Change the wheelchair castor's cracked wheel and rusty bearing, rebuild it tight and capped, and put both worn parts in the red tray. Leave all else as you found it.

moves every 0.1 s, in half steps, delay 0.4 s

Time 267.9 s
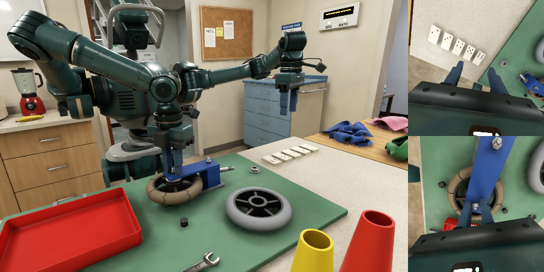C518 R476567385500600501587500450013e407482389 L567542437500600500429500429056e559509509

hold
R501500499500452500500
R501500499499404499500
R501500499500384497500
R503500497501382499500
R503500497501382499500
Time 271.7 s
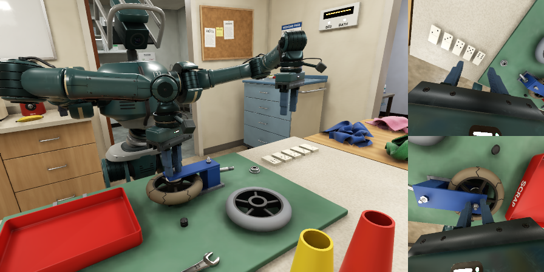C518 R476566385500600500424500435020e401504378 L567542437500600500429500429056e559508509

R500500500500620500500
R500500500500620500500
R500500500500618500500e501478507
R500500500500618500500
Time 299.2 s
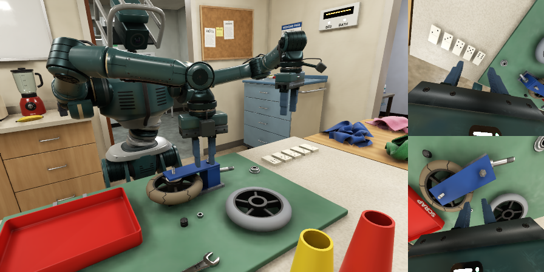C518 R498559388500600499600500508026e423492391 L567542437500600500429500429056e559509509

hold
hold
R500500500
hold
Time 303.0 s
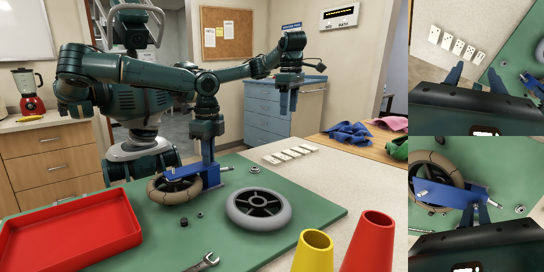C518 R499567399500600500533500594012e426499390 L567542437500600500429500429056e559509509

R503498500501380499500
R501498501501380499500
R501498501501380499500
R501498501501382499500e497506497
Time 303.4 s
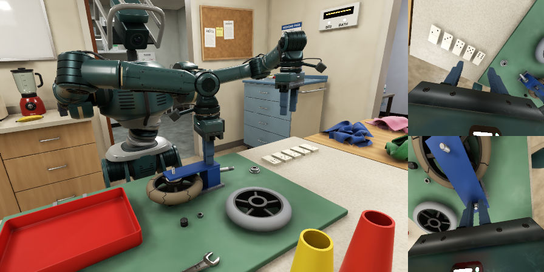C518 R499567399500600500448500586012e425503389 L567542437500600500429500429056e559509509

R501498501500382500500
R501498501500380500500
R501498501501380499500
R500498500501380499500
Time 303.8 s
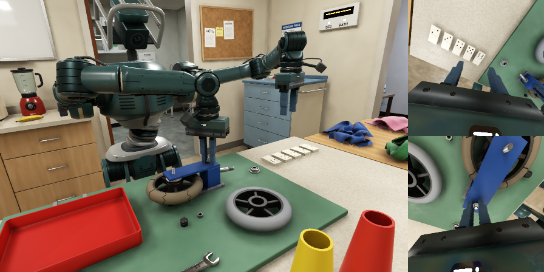C518 R499567399500600500401500515012e425506388 L567542437500600500429500429056e559509509

R500498500500390500500
R500498500500428500500
hold
R500498500500496500500
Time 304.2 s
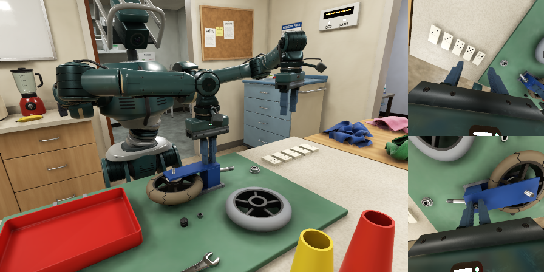C518 R500567399500600500424500434012e425508387 L567543437500600500429500429056e559509509

hold
R500498500500500500510
R500498500500500500508
hold
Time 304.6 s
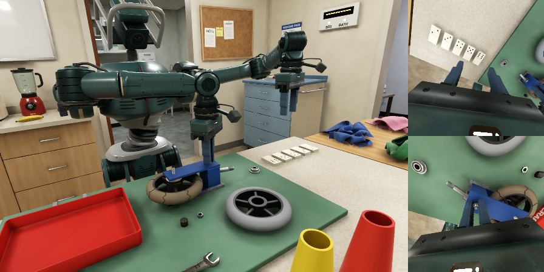C518 R500567399500600500458500409012e425509387 L567543437500600500429500429056e559509509

hold
R500502500500508500500
R500502500500548500500
R500500500500592500500
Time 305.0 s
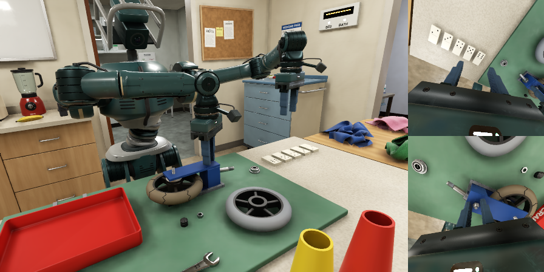C518 R500566399500600500459500409020e425509387 L567542437500600500429500429056e559509509

R500500500500614500500e500486503
R500500500500618500500
R500500500501620501500
R500500500500620500500
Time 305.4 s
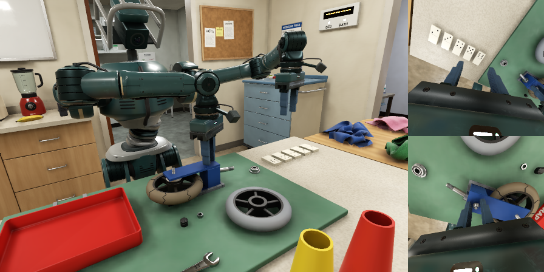C518 R500566399500600500438500421020e425509387 L567543437500600500429500429056e559509509

R500500500499620501500
R500500500499620501500e503482506
R500500500500618500500
R500498500500620500500
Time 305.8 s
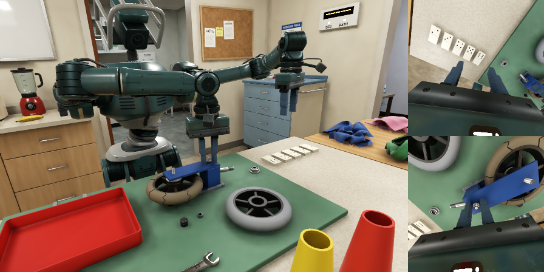C518 R500566399500600501400500496020e425506388 L567542437500600500429500429056e559509509

R499500501500620500500
R500500500500618500500
R500500500500620500500
R500500500499618501500e504478510
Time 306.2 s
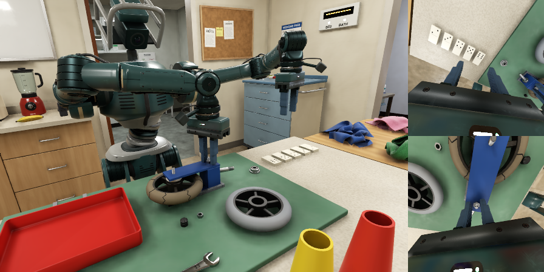C518 R500566399500600500433500574020e425503389 L567542437500600500429500429056e559508509

R500500500499618501500
R501500501500620500500
R500500500500620500500
R500500500499618501500
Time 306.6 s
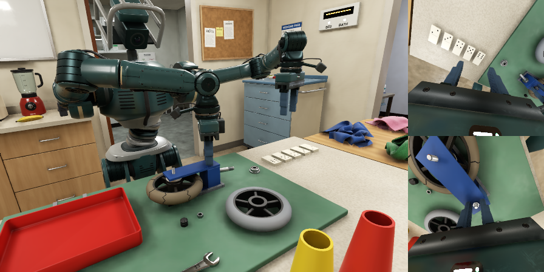C518 R500566399500600500513500599020e425500390 L567543437500600500429500429056e559509509

R500500500499620501500
R500500500500620500500e502474514
R499500501500620500500
R500498500499620501500
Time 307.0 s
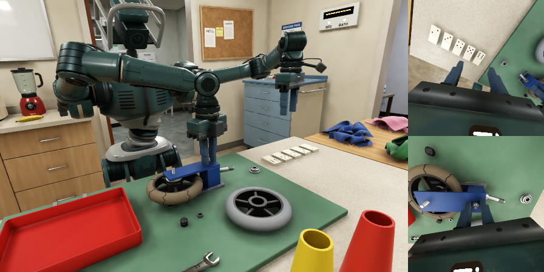C518 R500566399500600500590500544020e426496392 L567542437500600500429500429056e559509509

R500500500499620501500
R500500500500612500487
R500500500500570500500
R500500500500528500500
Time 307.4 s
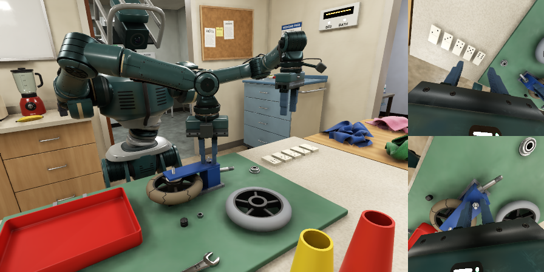C518 R500566399500600500595500470020e427491395 L567543437500600500429500429056e559509509

hold
R500500500500492500500
R500500500500450500500
R500500500500404500500
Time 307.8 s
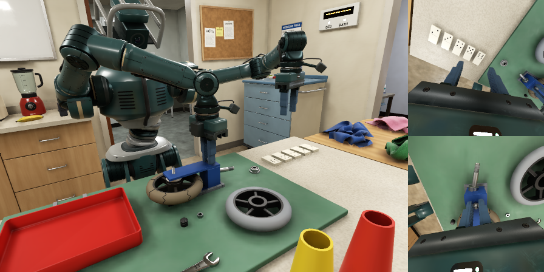C518 R500566399500600500558500419013e428488397 L567542437500600500429500429056e559509509

R500500500500382500500
R500500500501380499500
R500500500501378499500
R500500500501376499500
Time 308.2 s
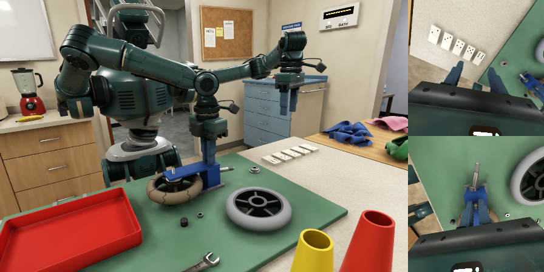C518 R500566399500600500576500435012e427490396 L567542437500600500429500429056e559509509

R501500499500378500500
R501500499500378500500
R501500499501378499500
R501500499501378499500e497512494
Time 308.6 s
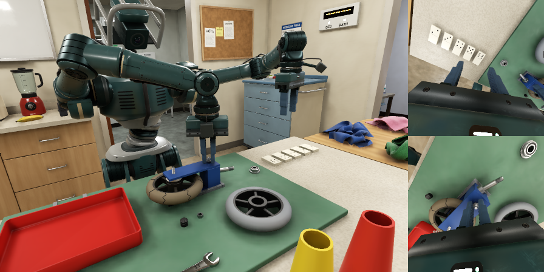C518 R499566399500600500598500518012e426495392 L567542437500600500429500429056e559509509

R501500499501378499500
R503500500501378499500
R503500500501380499500
R503500500501378499500
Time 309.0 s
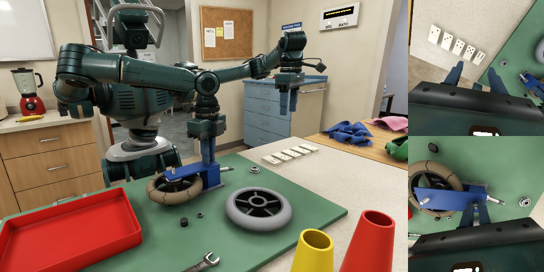C518 R499566399500600500548500588012e426499390 L567542437500600500429500429056e559509509

R503500500501378499500
R503500500501378499500
R503500500501378499500
R503500500501376499500
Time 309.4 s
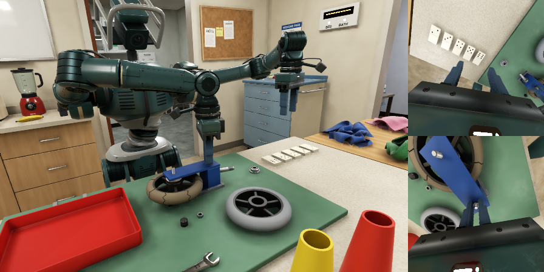C518 R499566399499600500462500593012e425503389 L567542437500600500429500429056e559509509

R503500500501376499500
R501498501501376499500
R501498501501378499500e497506497
R500498500501378499500
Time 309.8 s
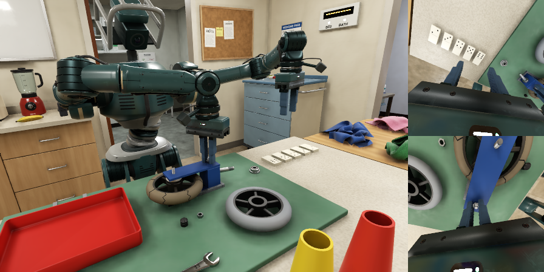C518 R499566399499600500404500529012e425506388 L567542437500600500429500429056e559509509

R500498500501378499500
R500498500500386500500
R500500500500426500500
hold
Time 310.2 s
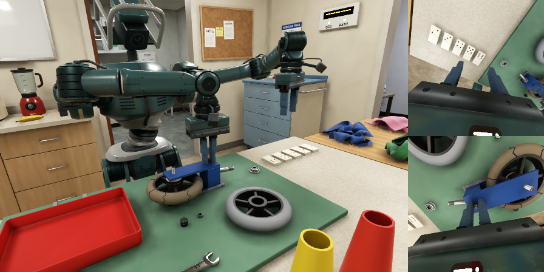C518 R500566399500600500418500443012e425508387 L567542437500600500429500429056e559509509

R500500500500496500500
hold
R500500500500500500510
R500500500500500500508
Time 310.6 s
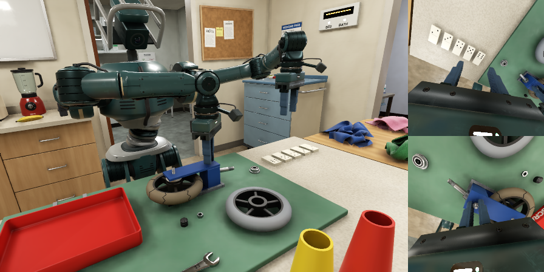C518 R500566399500600500470500405012e425510387 L567542437500600500429500429056e559509509

hold
hold
R500500500500508500500
R500500500500548500500
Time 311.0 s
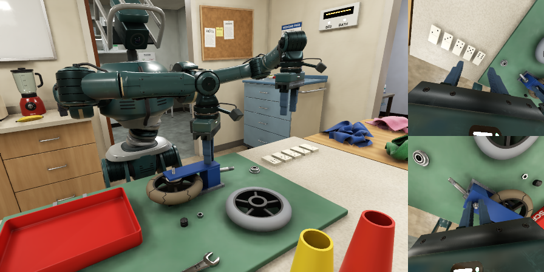C518 R500566399500600500470500404022e425510387 L567543437500600500429500429056e559509509

R500500500500592500500
R500500500500616500500e500484503
R500500500500618500500
R500500500500620500500
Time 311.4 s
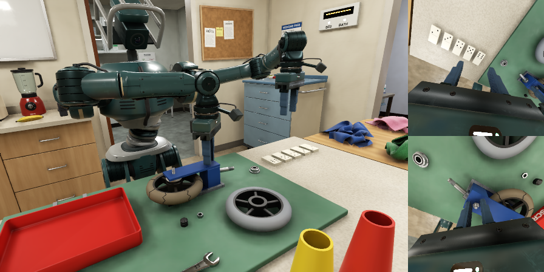C518 R500566399500600500458500409020e425510387 L567543437500600500429500429056e559509509

R500500500499620501500
R500500500500620500500
R500500500500620500500
R500500500500618500500
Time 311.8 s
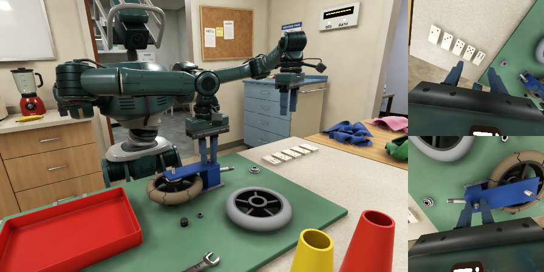C518 R500566399500600500404500472020e425507388 L567543437500600500429500429056e559509509

R500500500500620500500e503482506
R500498500500618500500
R500500500500618500500
R500500500500620500500
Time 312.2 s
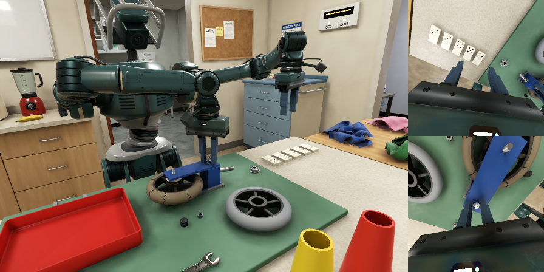C518 R500566399500600500417500556020e425505388 L567542437500600500429500429056e559509509

R500500500500620500500
R500500500499618501500
R499500501499620501500e504478510
R501500501500620500500
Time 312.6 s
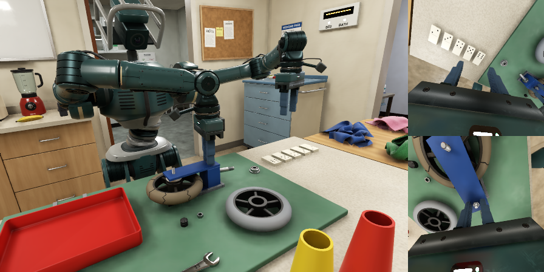C518 R500566399500600500490500600020e425501389 L567542437500600500429500429056e559509509

R500500500500620500500
R500500500500618500500
R500500500500620500500
R500500500500618500500e507474516
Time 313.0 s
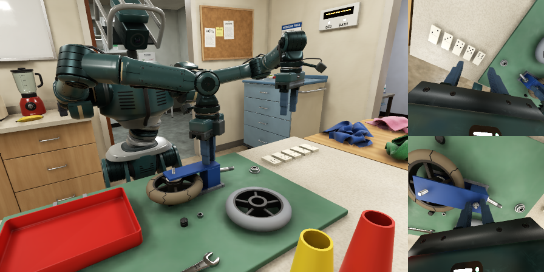C518 R500566399500600500570500572020e426497391 L567542437500600500429500429056e559509509

R499500501500620503500
R499498501500620503500
R500500500500612500487
R500500500500570500500
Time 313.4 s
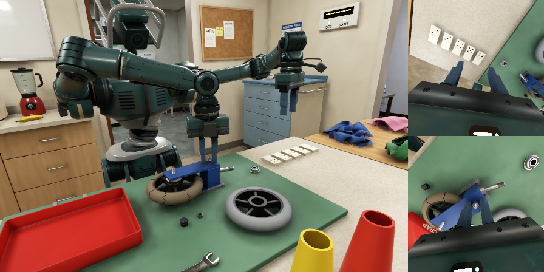C518 R500566399501600500600499493020e426493393 L567543437500600500429500429056e559509509

R500500500500526500500
hold
R500500500500492500500
R500500500500450500500
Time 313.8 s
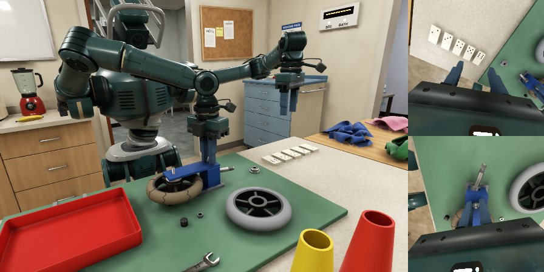C518 R500566399500600500569500428013e427489396 L567542437500600500429500429056e559509509

R500500500500406500500
R500500500500384500500
R500500500501382499500
R500500500501382499500
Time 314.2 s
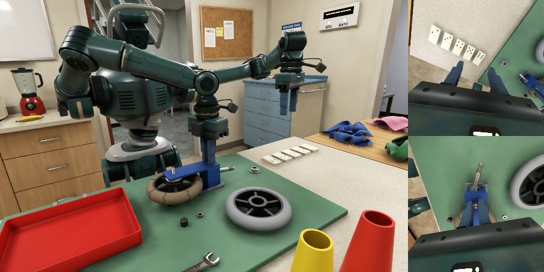C518 R500566399500600500577500437012e427490396 L567543437500600500429500429056e559509509

R500500500501380499500
R501500499500380500500
R501500499501382499500
R501500499501382499500
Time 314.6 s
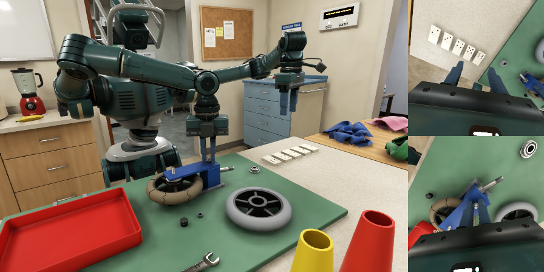C518 R499566399500600500599500516012e426494393 L567542437500600500429500429056e559509509

R501500499501380499500
R501500499501380499500e499510496
R501500499501382499500
R503500500499380499500
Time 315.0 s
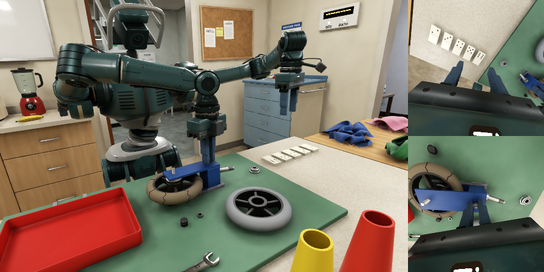C518 R499566399500600500551500586012e425499390 L567542437500600500429500429056e559509509

R503500500500380497500
R503500500501380499500
R501500499501380499500
R501500499501382499500
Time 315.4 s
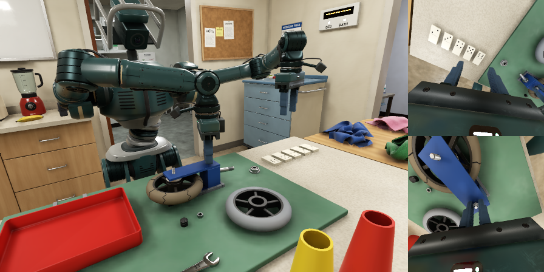C518 R499566399500600500467500594012e425502389 L567542437500600500429500429056e559509509

R501500499500382500500
R503500500500380500500
R501500501501382499500
R500500500501382499500
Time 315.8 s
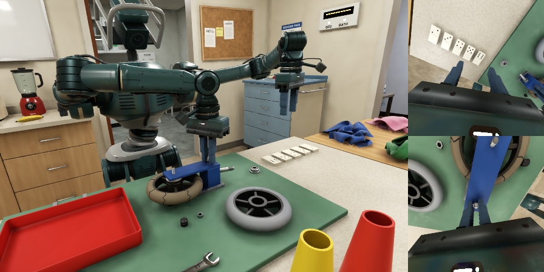C518 R499566399500600500406500535012e425505388 L567542437500600500429500429056e559509509

R500500500500380500500
R500500500500380500500
R500500500500388500500
R500500500500428500500
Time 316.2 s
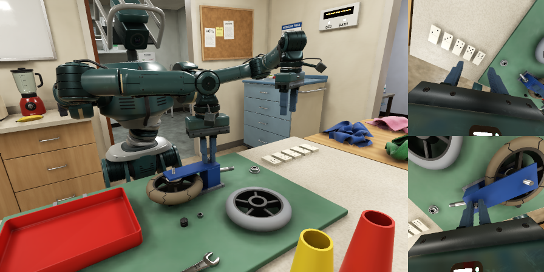C518 R499566399500600500419500442012e425508387 L567543437500600500429500429056e559509509

hold
hold
hold
R500500500500500500510
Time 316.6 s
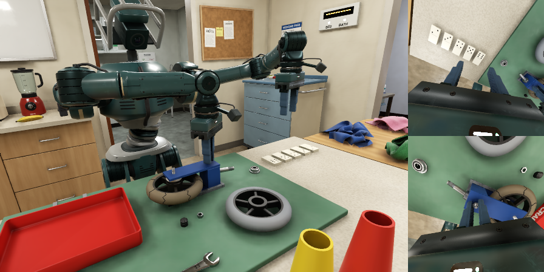C518 R500566399500600500468500405012e425510387 L567543437500600500429500429056e559509509

R500500500500500500508
hold
hold
R500500500500526500500e501492501
R500500500500572500500
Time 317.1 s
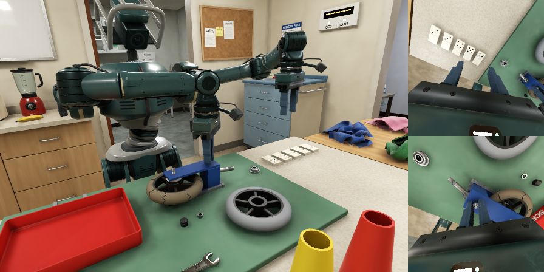C518 R500566399500600500470500405020e425510387 L567542437500600500429500429056e559509509

R500498500500606500500
R500500500500618500500
R500500500500620500500
R500500500500620500500e504484504
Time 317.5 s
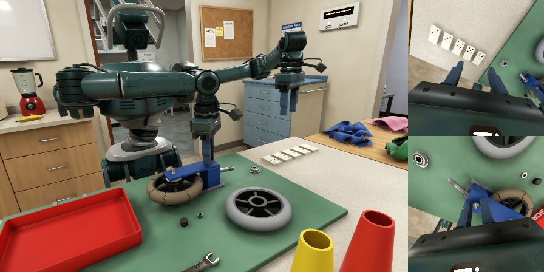C518 R500566399500600500457500410020e425509387 L567542437500600500429500429056e559509509

R500500500500620500500
R500500500500620500500
R500500500500618500500
R500500500499618501500
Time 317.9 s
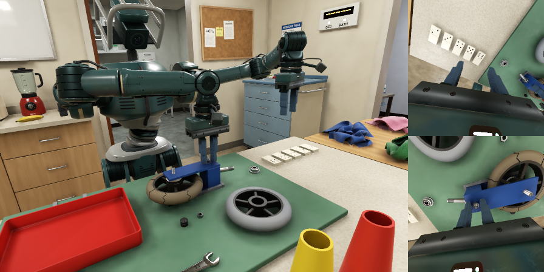C518 R499566399500600500404500473020e425507388 L567543437500600500429500429056e559509509

R500500500499620501500
R500500500500618500500
R500500500500620500500e500480506
R500498500500620500500
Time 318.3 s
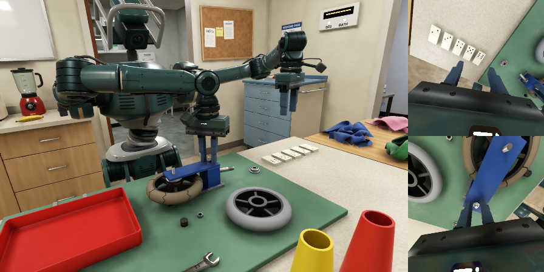C518 R500566399500600500417500556020e425504388 L567542437500600500429500429056e559509509

R501500501500618500500
R500500500499620501500
R500500500499620501500
R500500500500620500500
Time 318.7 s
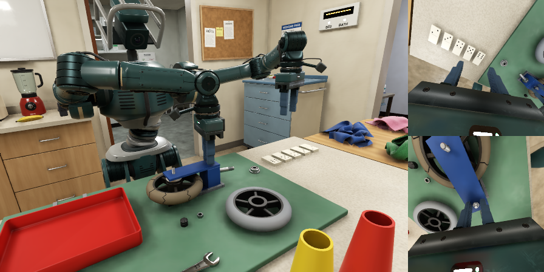C518 R500566399500600500490500600020e425501389 L567542437500600500429500429056e559509509

R500500500500618500500e502476511
R500500500499618501500
R499500501499620501500
R499500501500618500500
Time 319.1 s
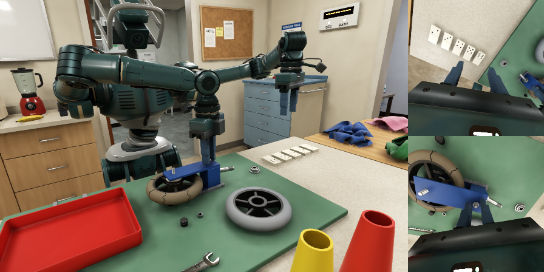C518 R500566399500600500570500571020e426497391 L567543437500600500429500429056e559509509

R500500500500618500500
R500500500500620500500
R500500500500596500487
R500500500501548501500
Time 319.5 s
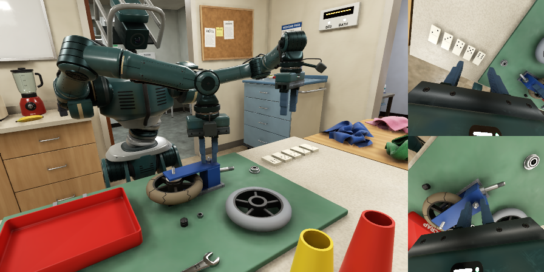C518 R500566399500600500600500493020e426492394 L567543437500600500429500429056e559509509

hold
hold
hold
hold
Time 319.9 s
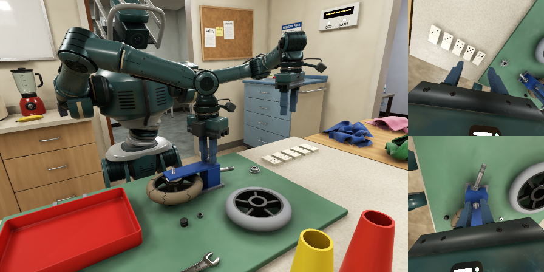C518 R500566399501600500569500427015e427489396 L567542437500600500429500429056e559509509

R500500500500474500500
R500500500500428500500
R500500500500394500500
R500500500501382499500
R500500500501380499500
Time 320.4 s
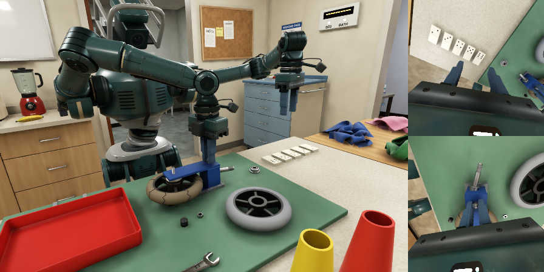C518 R500566399500600501569500428012e427490396 L567542437500600500429500429056e559509509

R500500500501380499500
R500500500500382497500
R501500499501380499500
R501500499501380499500e496514493
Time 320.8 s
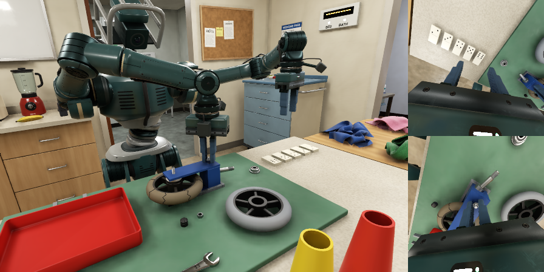C518 R500566399500600501600500495012e426495393 L567542437500600500429500429056e559509509

R501500499501380499500
R501500499500380497500
R501500499500380497500
R501500499500380500500
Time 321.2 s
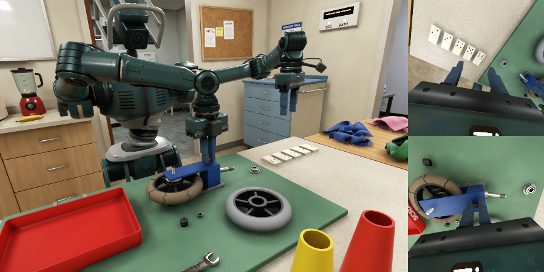C518 R499566399500600500568500573012e426499390 L567542437500600500429500429056e559509509

R501500499500380500500
R503500500501380499500
R503500500501380499500
R501500499501380499500
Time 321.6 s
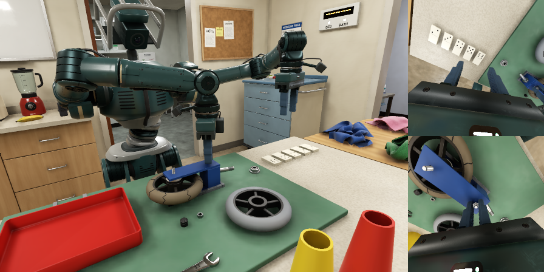C518 R499566399500600500488500599012e425502389 L567542437500600500429500429056e559509509

R501500499501382499500
R501500499501380499500
R500500500501380499500e501506499
R500500500500380500500
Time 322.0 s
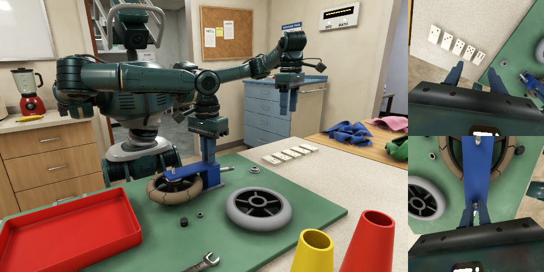C518 R499566399500600500416500554012e425506388 L567542437500600500429500429056e559509509

R500500500500380500500
R500500500501380499500
R500500500501380499500
R500500500500406500500
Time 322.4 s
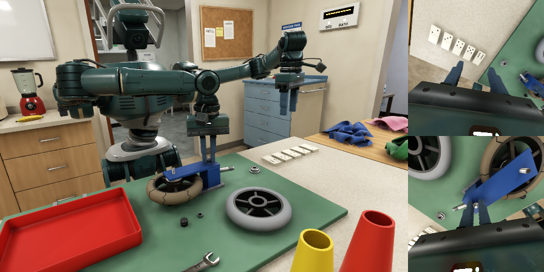C518 R499566399500600500404500471012e425507388 L567543437500600500429500429056e559509509

R500500500500452500500
hold
hold
hold
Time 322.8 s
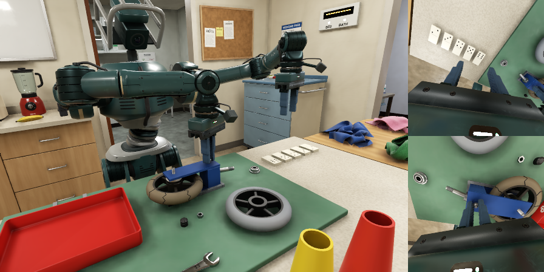C518 R500566399500600500459500409012e425510387 L567542437500600500429500429056e559509509

R500500500500500500510
R500500500500500500508
hold
hold
